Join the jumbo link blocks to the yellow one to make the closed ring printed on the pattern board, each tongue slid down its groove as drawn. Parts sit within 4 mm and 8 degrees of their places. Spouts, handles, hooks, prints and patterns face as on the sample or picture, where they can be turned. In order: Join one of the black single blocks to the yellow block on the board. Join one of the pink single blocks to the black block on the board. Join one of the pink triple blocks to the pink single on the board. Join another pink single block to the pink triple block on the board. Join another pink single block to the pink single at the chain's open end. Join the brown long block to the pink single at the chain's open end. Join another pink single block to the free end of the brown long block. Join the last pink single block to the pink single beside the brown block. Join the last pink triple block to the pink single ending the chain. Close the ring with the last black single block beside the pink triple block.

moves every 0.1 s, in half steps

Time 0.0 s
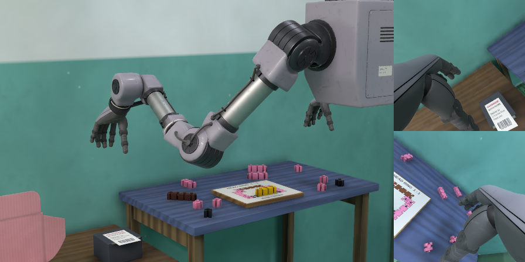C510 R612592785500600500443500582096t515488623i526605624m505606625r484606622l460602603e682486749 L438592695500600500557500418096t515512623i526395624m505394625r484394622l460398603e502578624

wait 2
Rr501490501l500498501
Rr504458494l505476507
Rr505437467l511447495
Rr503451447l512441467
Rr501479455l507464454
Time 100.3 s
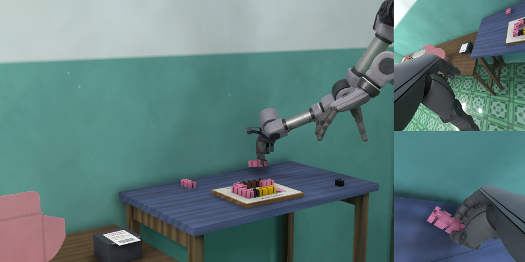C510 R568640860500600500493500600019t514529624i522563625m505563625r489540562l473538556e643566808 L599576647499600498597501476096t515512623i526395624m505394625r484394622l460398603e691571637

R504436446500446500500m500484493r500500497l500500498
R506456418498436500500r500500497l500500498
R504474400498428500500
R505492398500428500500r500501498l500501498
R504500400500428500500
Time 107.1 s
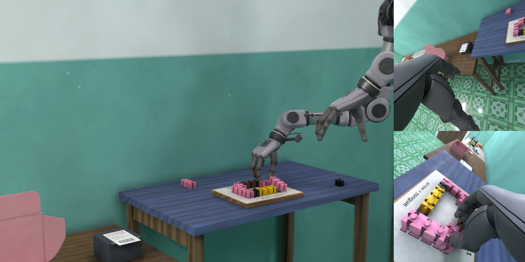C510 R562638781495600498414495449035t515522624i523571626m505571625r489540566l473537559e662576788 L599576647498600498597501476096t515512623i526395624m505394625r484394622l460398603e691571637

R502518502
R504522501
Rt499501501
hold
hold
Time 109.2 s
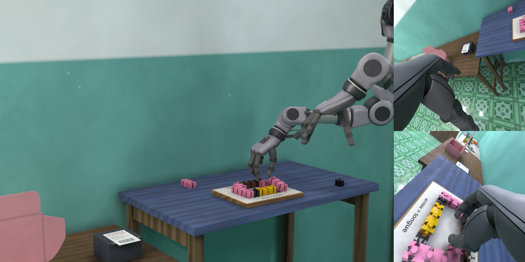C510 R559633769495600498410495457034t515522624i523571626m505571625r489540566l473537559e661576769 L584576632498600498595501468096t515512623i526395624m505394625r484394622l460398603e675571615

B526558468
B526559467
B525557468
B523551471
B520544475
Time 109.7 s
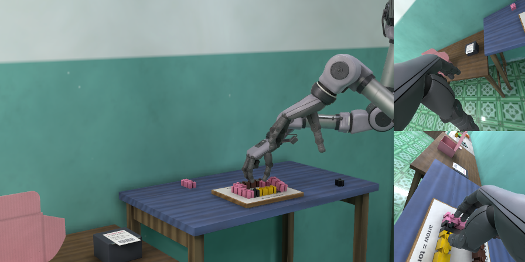C510 R552633753495600499405495468034t515522624i523571626m505571625r489540566l473537559e654576740 L561576614498600498590501457096t515512623i526395624m505394625r484394622l460398603e649571586

B516538479
B512528484
B507516490
hold
hold
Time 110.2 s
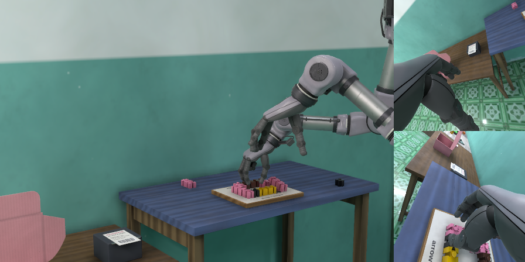C510 R549633747495600499404495473034t515522624i523571626m505571625r489540566l473537559e650576729 L551576608498600498588501452096t515512623i526395624m505394625r484394622l460398603e637571575

hold
hold
hold
hold
R505500505500510500500
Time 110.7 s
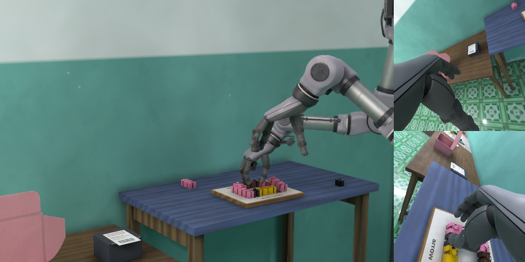C510 R550633747495600499404495473034t515522624i523571626m505571625r489540566l473537559e650576729 L551576608498600498588501452096t515512623i526395624m505394625r484394622l460398603e638571575

R511500510500524500500
R518500517500544500500
R521500521500562498500
R523500523500570498500
R523500521500572500500
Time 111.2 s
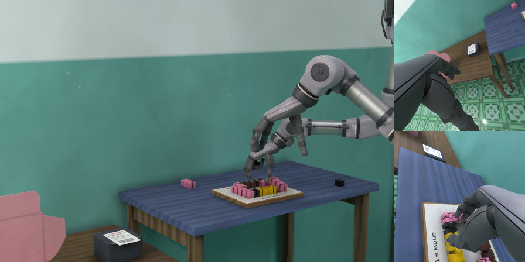C510 R554633752496600501401496516034t515522624i523571626m505571625r489540566l473537559e656577722 L551576608498600498588501452096t515512623i526395624m505394625r484394622l460398603e638571575

R523500521500574498500
R521502521500572498500
R517500521502572498500
R519500521500572498500
R517500521500574500500
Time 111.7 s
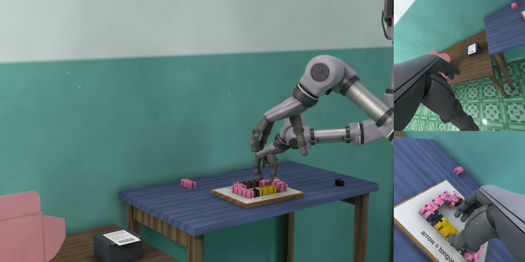C510 R560633757498600502429497571034t515522624i523571626m505571625r489540566l473537559e655577713 L551576608498600498588501452096t515512623i526395624m505394625r484394622l460398603e638571575

R519500521500574498500
R520500519500572498500
R519500521500574498500
R519502521500572498500
R519502521498572500500
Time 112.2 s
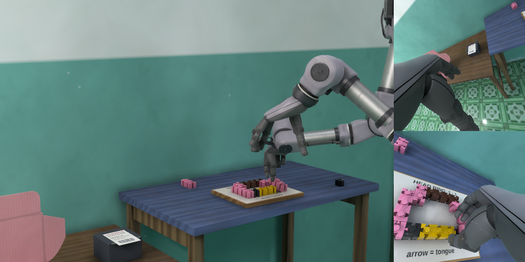C510 R566633763500600502497498600034t515522624i523571626m505571625r489540566l473537559e645576713 L551576608498600498588501452096t515512623i526395624m505394625r484394622l460398603e638571575

R519502521498574500500
R521502521498574498500
R521504523500572498500
R523508523500572498500
R521512521498566500500
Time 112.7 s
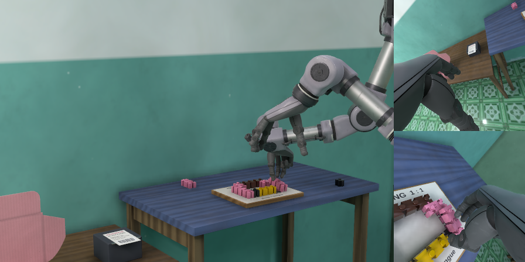C510 R572634769500600501561499580034t515522624i523571626m505571625r489540566l473537559e632573720 L551576608498600498588501452096t515512623i526395624m505394625r484394622l460398603e638571575

R517514521498560500500
R512512514498544500500
R505510505498526500500
R502508500500512500500
hold
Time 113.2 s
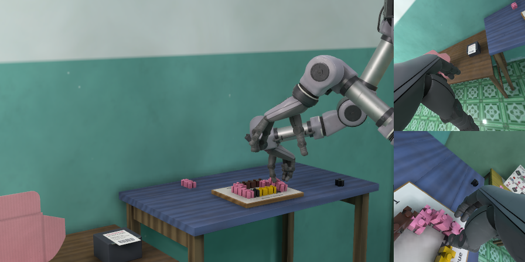C510 R574638772500600500584500554034t515522624i523571626m505571625r489540566l473537559e625570726 L551576608498600498588501452096t515512623i526395624m505394625r484394622l460398603e638571575

R500500500
hold
hold
hold
R502500500
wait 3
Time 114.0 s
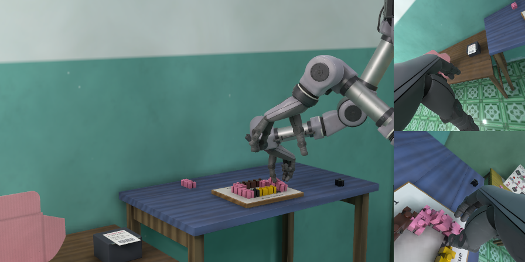C510 R575638772500600500585500553034t515522624i523571626m505571625r489540566l473537559e626570726 L551576608498600498588501452096t515512623i526395624m505394625r484394622l460398603e638571575

R502512502
R504522503
R502524500
R500522498t500501500i500497500m500498500
R498516498t500504500i499494500m500495500
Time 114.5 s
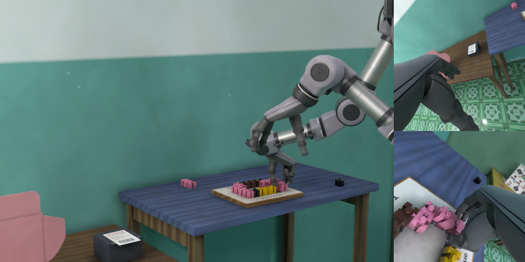C510 R575642772500600500585500553033t515523624i523571626m505571625r489540566l473537559e624569727 L551576608498600498588501452096t515512623i526395624m505394625r484394622l460398603e638571575

R500508500i499494500m500495500
Rt500504500i499494500m500495500
Rt500504500i499494500m500495500
Rt500504500i499493500m500495500
Rt500499500i500499499m500494500
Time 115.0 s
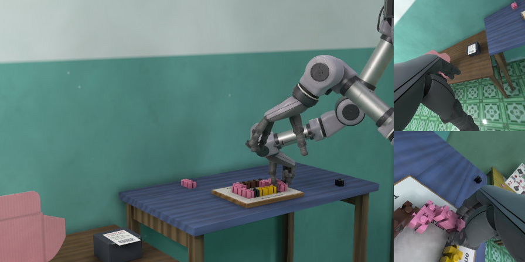C510 R575643772500600500585500553022t515526625i522562627m505563626r489540566l473537559e624569727 L551576608498600498588501452096t515512623i526395624m505394625r484394622l460398603e638571575

Rt501508498i500494498m500497498
Rt502523493i499488496m500492496r500500498l500501498
Rt504536486i499483494m500487493r500500497l500500497
R502500498t505537484i498481492m500485492r500500497
R505502495500498500500i498480492m500483492r500500497l500500498
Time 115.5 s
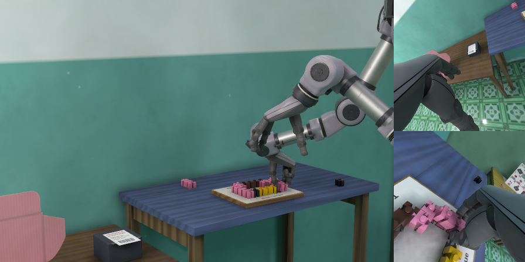C510 R575643772500600500585500553019t514528624i522562626m505562625r489540563l473537557e624569727 L551576608498600498588501452096t515512623i526395624m505394625r484394622l460398603e638571575

R507502493500496498500r500500497l500500498
R509500493i498479492r500500497l500500498
R505500495500498500500r500500497l500500498
hold
R500500500r500501497l500501498
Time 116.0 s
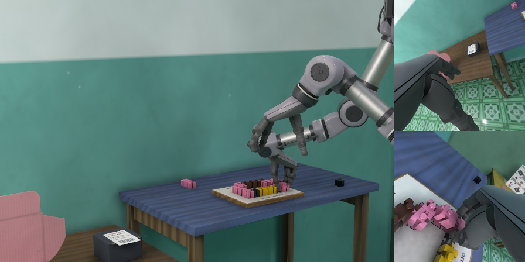C510 R576644770500600501583500555019t515529624i522562626m505562625r489540558l473538554e626570725 L551576608498600498588501452096t515512623i526395624m505394625r484394622l460398603e638571575

hold
hold
R503500496498498500500r500501499l500501499
R507500495
R509502493500496500500
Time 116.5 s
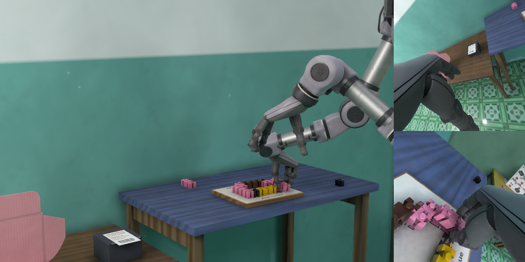C510 R577643770500600500583500556019t515529624i522562626m505562625r488542556l472539552e627571725 L551576608498600498588501452096t515512623i526395624m505394625r484394622l460398603e638571575

R507502493t504535485r500501500l500501499
hold
hold
hold
R505500497500498500500
R507500493500496500500
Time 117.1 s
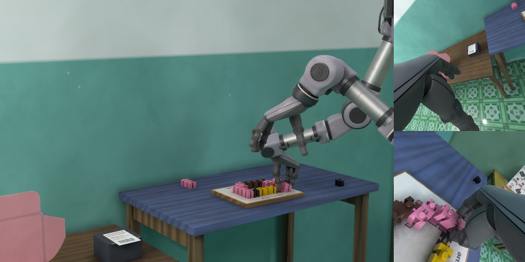C510 R578643769500600500582500557019t515529624i522562626m505562625r488543556l472540551e629572724 L551576608498600498588501452096t515512623i526395624m505394625r484394622l460398603e638571575

R509502491
R507502495500498500500
R503500496500498500500
R502500498
hold
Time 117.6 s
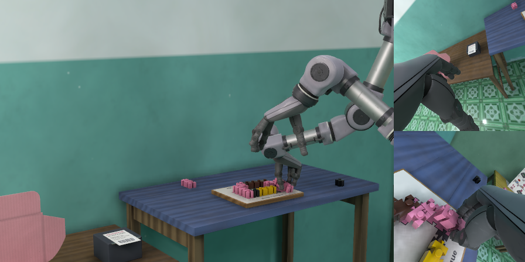C510 R579643767499600500581500559019t514529624i522562626m505562625r488543556l472540551e631572723 L551576608498600498588501452096t515512623i526395624m505394625r484394622l460398603e638571575

hold
Rt504527490i499484494m500487494
R500500500t501510497i500494498m500495498
Rt500499500i500501500m500501500
hold
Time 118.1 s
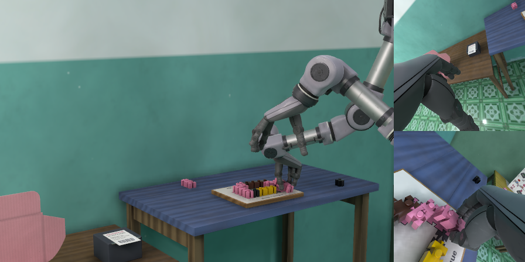C510 R580643768500600500581500559022t514527624i522563626m505564626r488543556l472540551e631573723 L551576608498600498588501452096t515512623i526395624m505394625r484394622l460398603e638571575

R498498502i500501500m500501500
R498494502t500500499i500501500
R500476502t500498500i500503500m500503500
R500458500t500495500i501508499m500507499r500499503l500499502
R500454500t501494500m500507499r500499505l500499504
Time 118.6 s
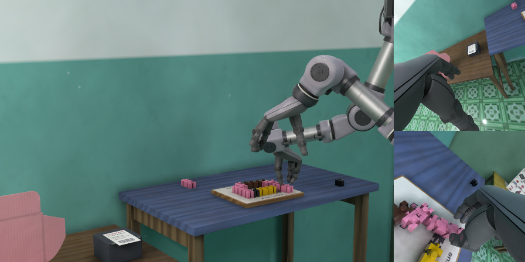C510 R579638768500600500581500559028t514524624i522567626m505567626r488543557l472540551e633573723 L551576608498600498588501452096t515512623i526395624m505394625r484394622l460398603e638571575

R500460500t501497501r500499505l500499504
R500478500t501500500i500501500m500501500r500499505l500499505
Rr500499505l500499504
R500500500t500501500r500499504l500499504
hold
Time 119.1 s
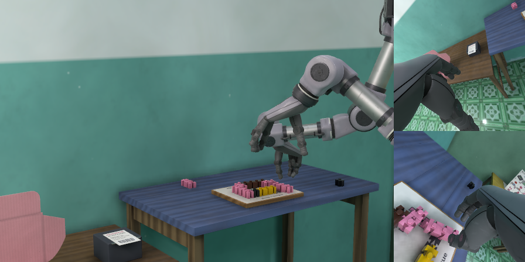C510 R579633768500600500581500559035t515522624i523572625m505571625r489540565l473538559e634573722 L551576608498600498588501452096t515512623i526395624m505394625r484394622l460398603e638571575

B500500499
B498504490
B494512473
B491520456
B490525444
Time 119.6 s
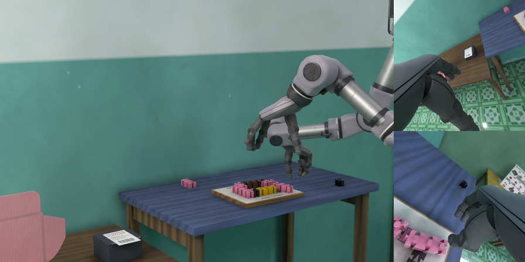C510 R589633769500600500585500553035t515522624i523572625m505571625r489540566l473538560e639573719 L549576612498600498584501446096t515512623i526395624m505394625r484394622l460398603e633571572

B489527440
B489526443
B491521453
B494514468
B498506486
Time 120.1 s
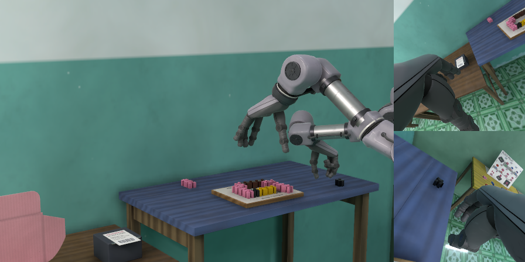C510 R613633767500600500593500536035t515522624i523572625m505571625r489540566l473538560e653573709 L544576620498600499572501431096t515512623i526395624m505394625r484394622l460398603e618571566

hold
hold
hold
hold
hold
R508500513
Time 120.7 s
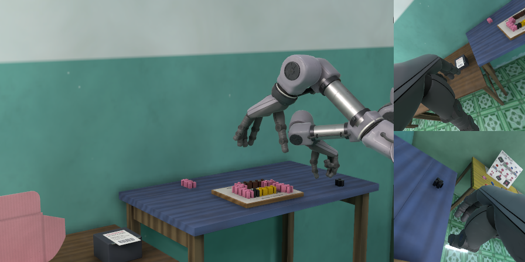C510 R613633767500600500593500536035t515522624i523572625m505571625r489540566l473538560e653573709 L543576621498600499572501431096t515512623i526395624m505394625r484394622l460398603e618571566

R518500529
R533498551500498500500
R546498571500496500500
R557500585500494500500
R558500589500494500500
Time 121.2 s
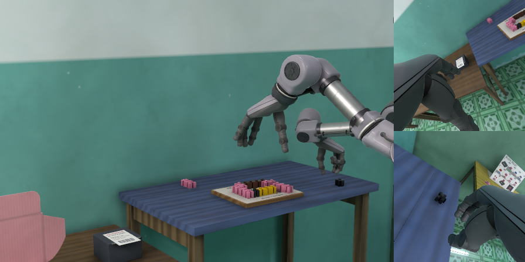C510 R623633782500600500592500538035t515522624i523572625m505571625r489540566l473538560e661573720 L543576621498600499572501431096t515512623i526395624m505394625r484394622l460398603e618571566

R554504587500494500500
R549512580
R542522563500498500500
R530530545500496500500
R517532525
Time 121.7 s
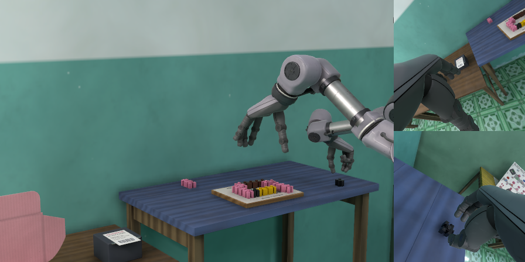C510 R635637800500600500591500541035t515522624i523572625m505571625r489540566l473538560e667570732 L543576621498600499572501431096t515512623i526395624m505394625r484394622l460398603e618571566

R507526511
R502514502
hold
hold
hold
hold
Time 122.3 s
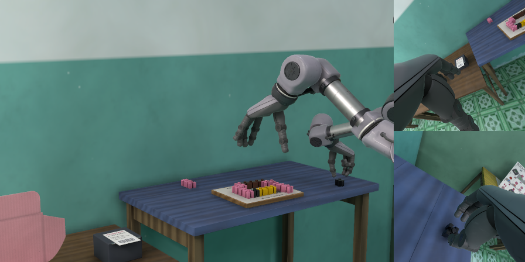C510 R637641803500600500591500542035t515522624i523572625m505571625r489540566l473538560e665569733 L543576621498600499572501431096t515512623i526395624m505394625r484394622l460398603e618571566

R500512500
R500524500
R498528500
R498526500t500502500i500498500m500499500
R500518500t500505500i500495500m500496500
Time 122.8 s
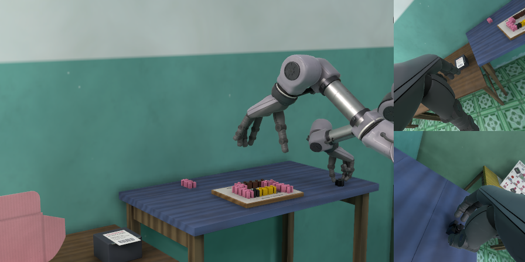C510 R636647803500600500591500542034t515522624i523571625m505571625r489540566l473538560e662569733 L543576621498600499572501431096t515512623i526395624m505394625r484394622l460398603e618571566

R500510500m500496500
R500504500t500505500i500495500m500495500
Rt500504500i500495500m500496500
Rt500504500i500495500m500496500
Rt500499500i500500499m500495500
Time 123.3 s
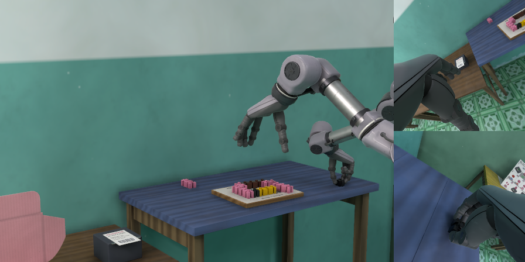C510 R636648803500600500591500542023t515528625i522565626m505565625r489540566l473538560e661569733 L543576621498600499572501431096t515512623i526395624m505394625r484394622l460398603e618571566

Rt501509498i500496499m500497499l500500499
Rt502523492i499489497m500492496r500500497l500500498
R500496500t504535485i499483494m500486493l500500497
R500482500t504535484i499482493m500484492r500500497
R498462500500496500500i498480493m500483492r500500497l500500498
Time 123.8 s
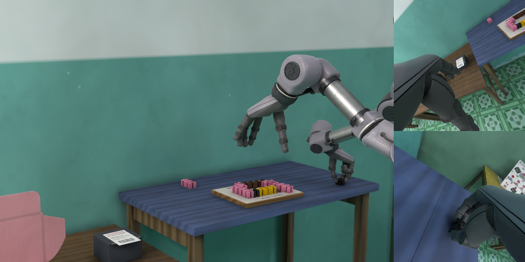C510 R636646803500600500591500542019t515531624i522564625m505564625r489540563l473538557e662569733 L543576621498600499572501431096t515512623i526395624m505394625r484394622l460398603e618571566

R487438494500480500500l500500498
R472424484500462500500t505534485r500500497l500500498
R446436468500448500500r500501497l500500498
R422456454500440500500
R405478444500434500500r500501498l500501498
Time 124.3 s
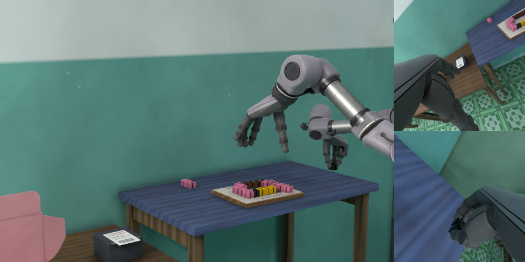C510 R625630796500600500569500572019t514531624i522564626m505564625r488541558l473538554e670573725 L543576621498600499572501431096t515512623i526395624m505394625r484394622l460398603e618571566

R403494444500432500500
R405500444500430500500r500501498l500501498
R405502444500428500500
R403502444500428502500
R403502444500428502500l500501499
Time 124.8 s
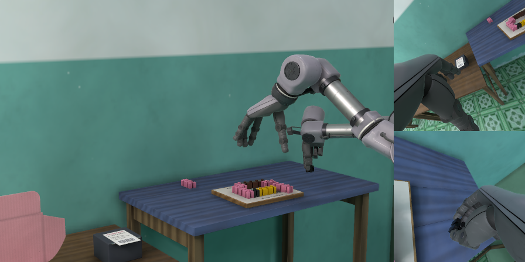C510 R599629782501600500511500599019t514531624i522564626m505564625r488542556l473539552e663576710 L543576621498600499572501431096t515512623i526395624m505394625r484394622l460398603e618571566

R399500443500428502500
R399504441500432502500
R403512444500438502500
R414522451500448502500
R446528470500464502500
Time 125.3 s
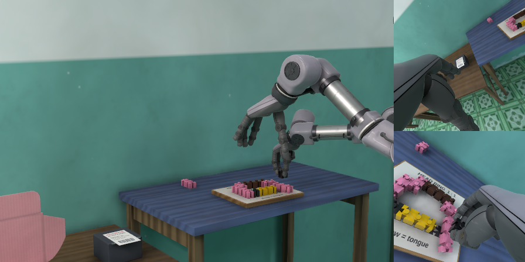C510 R576631769501600500457500590019t514531624i522564626m505564625r488542556l472540551e653574703 L543576621498600499572501431096t515512623i526395624m505394625r484394622l460398603e618571566

R474528484500478502500
R493518495
hold
hold
hold
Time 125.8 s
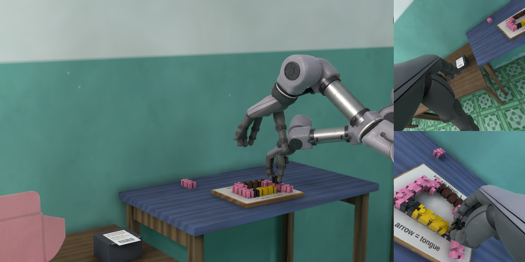C510 R570636766500600500445500584019t514531624i522564626m505564625r488542556l472540551e652573703 L543576621498600499572501431096t515512623i526395624m505394625r484394622l460398603e618571566

R500502500500500502500
R500502502496502512500
R499504506493504521500
R501506504491504521500
R502506500492502517500
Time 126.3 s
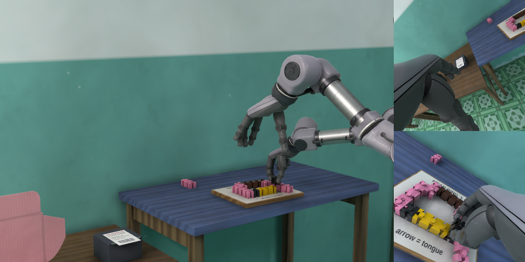C510 R570636766488599496447497585019t514531624i522564626m505564625r488542556l472540551e656575704 L544576621498600499572501431096t515512623i526395624m505394625r484394622l460398603e618571566

R500508500495500509500
R500510500
R500508502
R504506503
R506506501503500494500
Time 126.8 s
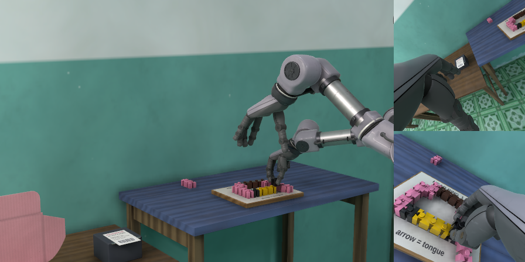C510 R570638767484599494448496585019t515530624i522564626m505564625r488542556l472540551e657575705 L543576621498600499572501431096t515512623i526395624m505394625r484394622l460398603e618571566

R503508496508500487500
R497510493508498485500
R497512492506498489500
R501516492505498493500
R505520491
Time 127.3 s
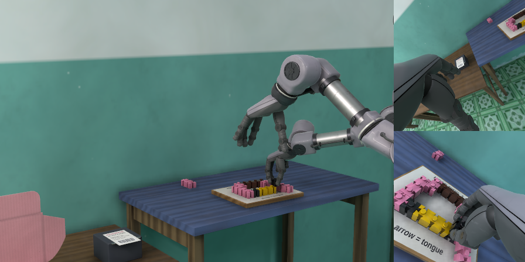C510 R569639766494600501446496584013t515534623i521558624m505565625r488542556l472540551e653574703 L543576621498600499572501431096t515512623i526395624m505394625r484394622l460398603e618571566

R507520493500498498500
R505516497t504528487i500495498m500473487
R500512498t503526488i500500501m500470485
R503516496
R505520495498500498500i500504502
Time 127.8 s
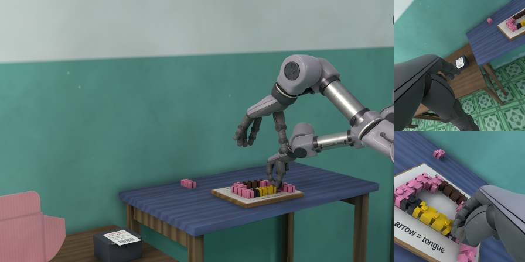C510 R570641766493600501445496584006t516537623i520546620m505568626r488542556l472540551e653574704 L543576621498600499572501431096t515512623i526395624m505394625r484394622l460398603e618571566

R503500496498500498500
R505500495t503528486i501507503
hold
Rt502527487i500502501
hold
hold
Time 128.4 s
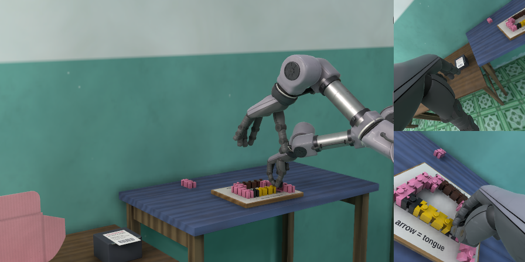C510 R570641766494600500445496584007t517537622i521549621m505568626r488542556l472540551e653574703 L543576621498600499572501431096t515512623i526395624m505394625r484394622l460398603e618571566

R502484498i500503502
R506468501
R518462519503500496500
R536468542505500491500t500526488i500499500m500471484
R557480567510500487500
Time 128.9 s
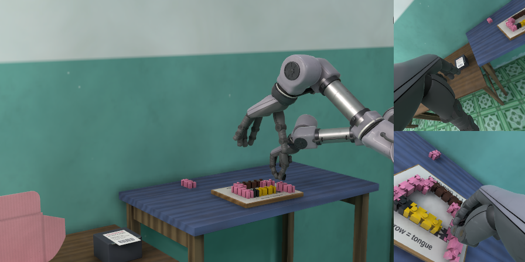C510 R573635768496600501445497584008t517537622i521552622m505568626r488542556l472540551e657575704 L543576621498600499572501431096t515512623i526395624m505394625r484394622l460398603e618571566

R573494583512500486500
R572512579510500485500
R556528563508500487500t499526487i500501500m500471483
R535548539507500491500
R516562518505500495500
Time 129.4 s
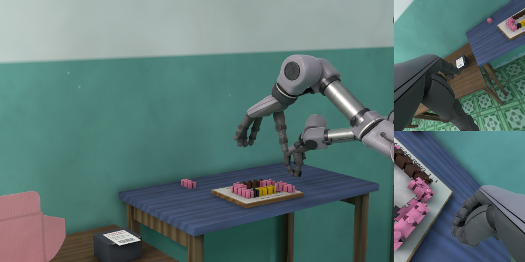C510 R590637787508599510445496583008t516537623i521552622m505568626r488542556l472540551e664575715 L543576621498600499572501431096t515512623i526395624m505394625r484394622l460398603e618571566

R505558505t500527488m500472485
R500540500
R500520500t500525489i499492496m500473486
hold
Rt500526488i500495498m500472485
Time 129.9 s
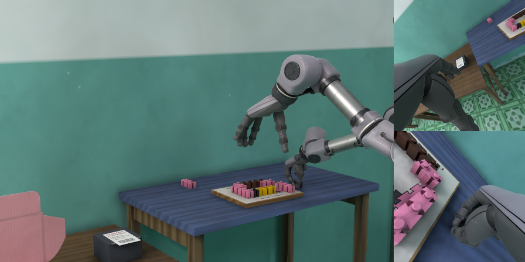C510 R592648789510599511445496583006t516536623i521547620m505567626r488542556l472540551e661574717 L543576621498600499572501431096t515512623i526395624m505394625r484394622l460398603e618571566

Ri500500501m500472484
hold
R500504500
R500508500
R500510500
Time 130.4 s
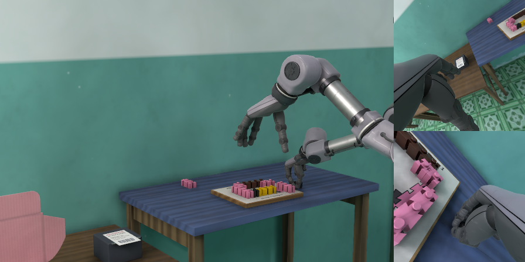C510 R592649789510599511445496583007t515536623i521547621m505567626r488542556l472540551e661574717 L543576621498600499572501431096t515512623i526395624m505394625r484394622l460398603e618571566

R500510500
R500508500
R500500500
R502500498
hold
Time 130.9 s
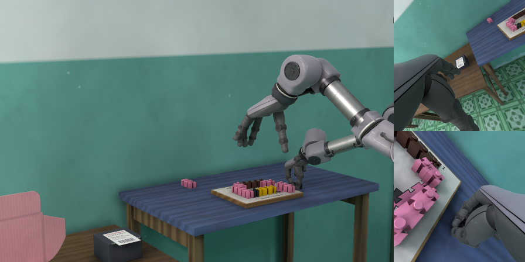C510 R592650789510599511444496583007t515536623i521547621m505567626r488542556l472540551e661574717 L543576621498600499572501431096t515512623i526395624m505394625r484394622l460398603e618571566

hold
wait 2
Rt500520493m500479490
R500498500t500506498m500493498
Rt500499500m500500501
Ri500501500m500501500
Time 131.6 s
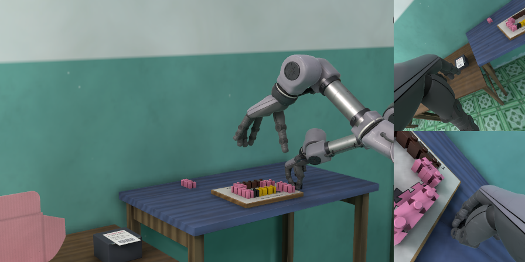C510 R592649789510599511445496583010t515533624i521547621m505569627r488542556l472540551e661574717 L543576621498600499572501431096t515512623i526395624m505394625r484394622l460398603e618571566

R498498500i500502500
R498494498t500500499i500502500m500500499
R498478498t500497499i500504500m500502499
R500460500500504502500t500491500i501513502m500506499r500499503l500499503
R501440504493524509500t500488501i502518504m500508499r500498506l500499504
